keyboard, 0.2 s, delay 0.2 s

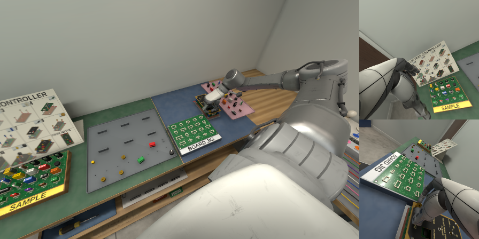R 186 576 575, 1 100 -1, -97 1 -24, 5, tips 17 36 122, 20 65 124, 7 49 68, -11 46 61. L -600 217 109, 0 100 0, 63 0 -77, 104, tips 9 10 133, 25 -112 135, 6 -113 135, -11 -113 131. Base. Head -39 48. Camera 635, 0 75 66, 100 0 0

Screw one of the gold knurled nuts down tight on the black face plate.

R> e18 x5
